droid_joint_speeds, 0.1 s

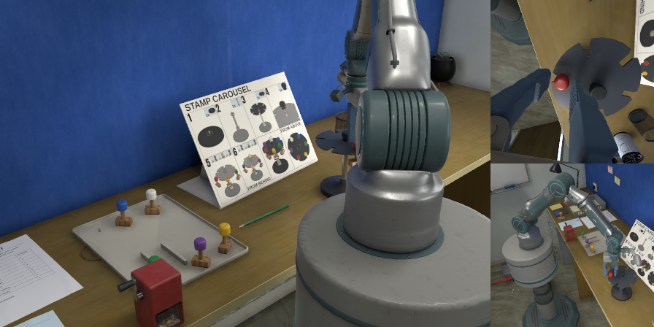R joints 41 45 96 0 40 71, 473 -382 180, -1 0 -100, 93 -37 -1, 37. Torso joints 260. Base. Camera -465 636 755, 74 -52 -43, -58 -81 -1

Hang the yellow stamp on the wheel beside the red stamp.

[-0.33, -0.21, 0.18, -0.03, 0.00, -0.23, 0.58, 0.000, 0.000, 0.000, 0.00]
